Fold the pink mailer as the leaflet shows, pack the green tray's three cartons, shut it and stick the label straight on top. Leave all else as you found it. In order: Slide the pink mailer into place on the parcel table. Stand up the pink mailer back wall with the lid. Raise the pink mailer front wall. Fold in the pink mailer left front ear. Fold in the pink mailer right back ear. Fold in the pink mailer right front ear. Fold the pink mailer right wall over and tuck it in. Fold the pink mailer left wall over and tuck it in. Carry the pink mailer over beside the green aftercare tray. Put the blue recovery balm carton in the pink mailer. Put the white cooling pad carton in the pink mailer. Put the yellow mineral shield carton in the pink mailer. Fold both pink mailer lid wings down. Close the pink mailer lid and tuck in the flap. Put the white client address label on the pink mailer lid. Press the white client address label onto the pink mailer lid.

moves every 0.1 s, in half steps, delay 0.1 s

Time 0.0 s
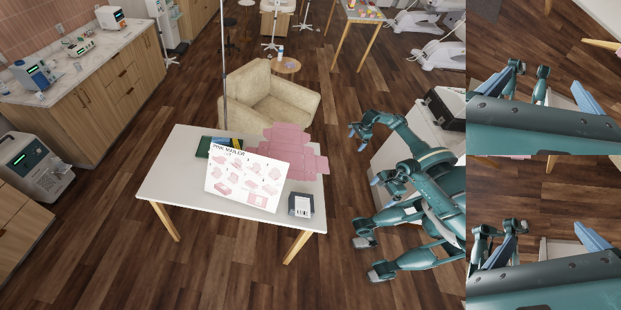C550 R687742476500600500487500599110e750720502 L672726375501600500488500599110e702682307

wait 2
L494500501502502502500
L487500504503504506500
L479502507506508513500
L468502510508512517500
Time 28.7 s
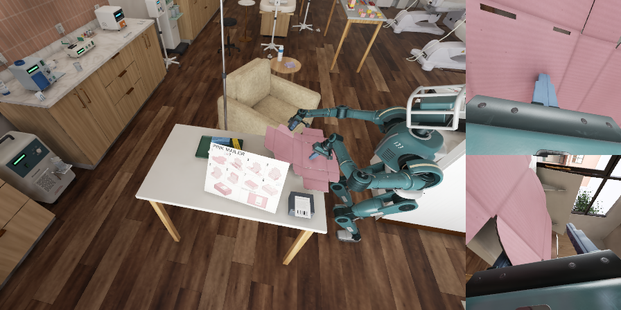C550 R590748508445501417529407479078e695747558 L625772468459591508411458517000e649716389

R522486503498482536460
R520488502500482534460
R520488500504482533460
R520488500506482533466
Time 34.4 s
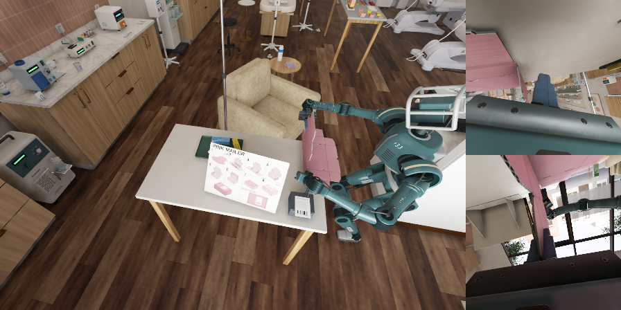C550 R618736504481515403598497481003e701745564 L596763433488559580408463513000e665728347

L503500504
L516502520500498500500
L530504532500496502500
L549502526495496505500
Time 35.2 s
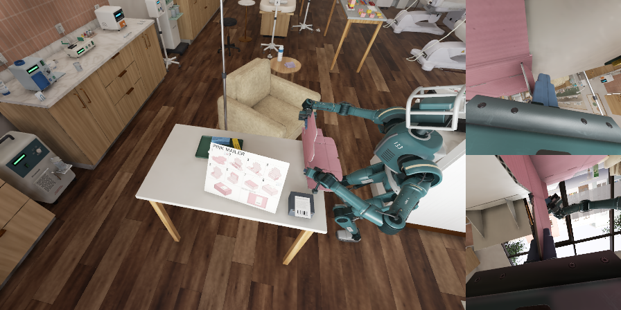C550 R618736504482516403598497481003e701745564 L610764439476563574413452513000e671724340

L536498519467522556500
L526502519467530554500
L523500523468536550500
L519500529468542544500
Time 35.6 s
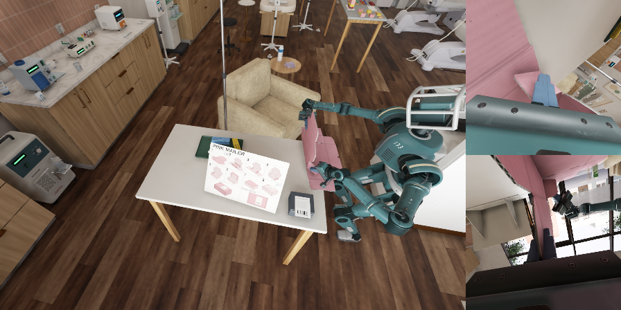C550 R618737504482516403598497481003e701744564 L618763442459565564443427538000e672719339

L516500536469550540500
L508500545472556533500
L501502553474556527500
L490502551482540518500e464476546
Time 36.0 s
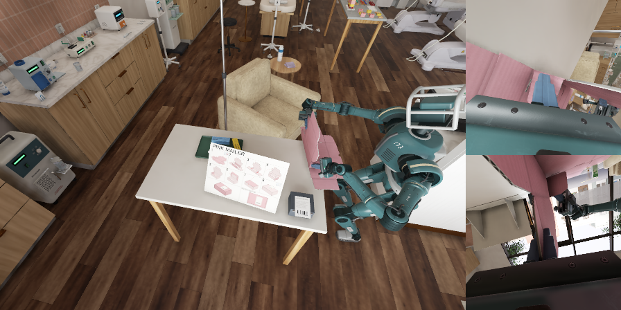C550 R618737504482516403598497481003e701744564 L621763449461567564487428568000e668716344

L485502559491528509500
L481500558
L483500554
L483502520
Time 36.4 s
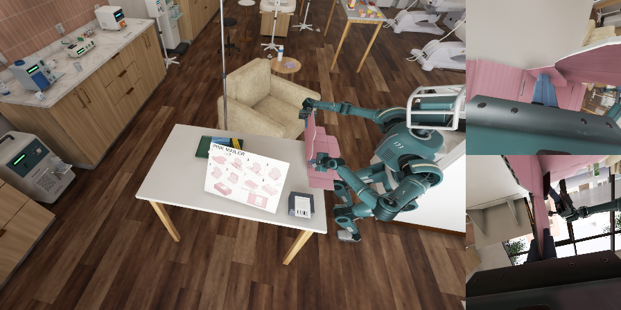C550 R618736505481514403598496480003e701745565 L618763458468570564508435575000e661712353

L496498500
L517500474500500500500
L532502452
L526500437
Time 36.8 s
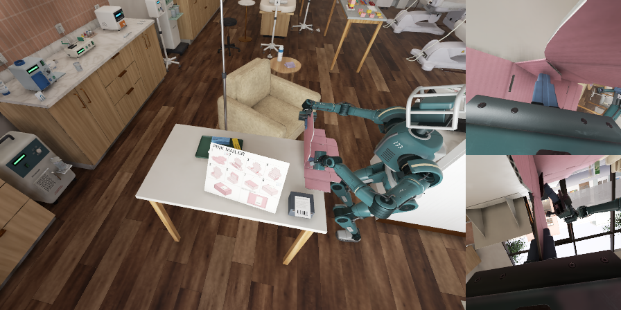C550 R618737504481514403598496480003e701745564 L618763459469570565508434575000e661713353

L510500433
L501500440502496496500
L500500452507488493500
L504498466512478485500
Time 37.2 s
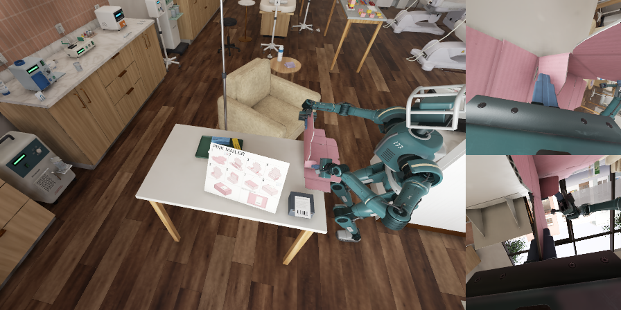C550 R618737504481514403598496480003e701745564 L621763445469569565507434574000e670714341

L511498475515470480500
L513496479517466478500
R496504500504498497500 L515496480519466476500e525500481
R479506503502498480500 L515496480519464476500
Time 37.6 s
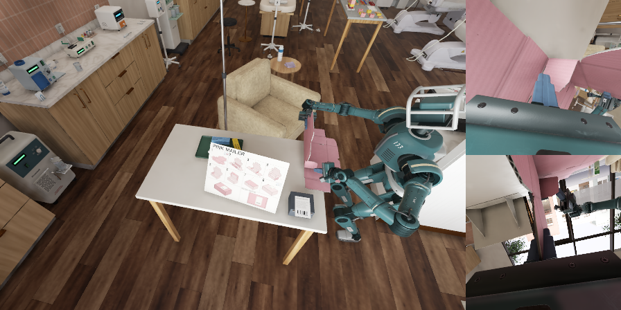C550 R618737504481514403598496480003e701745564 L623762438464567565483427566000e676716336

R463510507498496466500 L515496480519464478500
R455512508497498459500 L515498480517466478500
R455514508497500459500 L514498482517468478500
R471510504499500474500 L509498489510480487500
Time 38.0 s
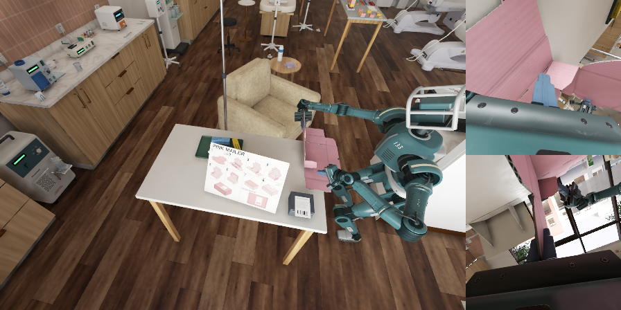C550 R611738505486514402595475483003e693742558 L627761434458565564454424547000e682717331

L502500496502494496500
hold
hold
R500500500504498500540 L515500508493498489500
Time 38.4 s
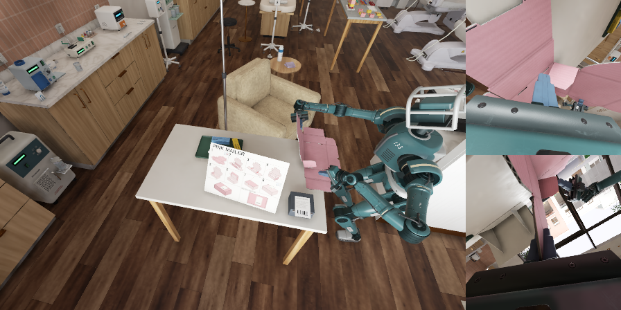C550 R608739506487513402592464483003e689740555 L628761432456565563446425539000e683717330

R500500500504498500540 L532500516485494478500
R500500500502500500540 L540500519481494475500
R500500500500500500540 L540502517481494475500
R500500500500500500540 L540502517481494475500
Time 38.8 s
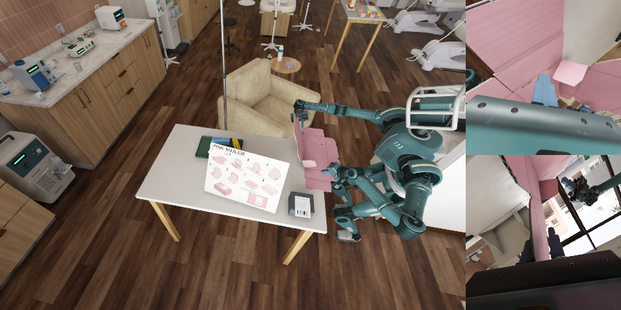C550 R608739506488515402592464483024e689739554 L633761435463575555436437544000e678715334

R501500506500502500540 L540500517483494478500
R506500535500514500540 L542500517483492478500e465468538
R512500566500528500534 L544500518481492475500
R515500587500538500500 L548502522481490477500
